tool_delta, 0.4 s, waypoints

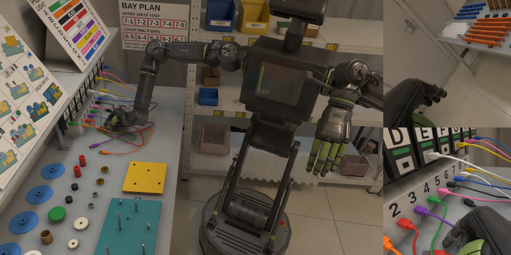R -353 874 1152, -71 70 -9, -21 -9 97, 8, tips 16 31 124, 15 65 125, 6 44 74, -10 40 66, -21 39 60. L 354 517 597, 0 100 0, 44 0 90, 96, tips 15 12 123, 21 -106 124, 4 -106 125, -13 -107 122, -28 -104 102. Base. Camera 889, 3 60 80, 100 -6 0

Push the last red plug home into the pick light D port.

R502497506501500499506t496494501i500500500m500500499r500501500l500500500 L500500500500500500500 B500500500
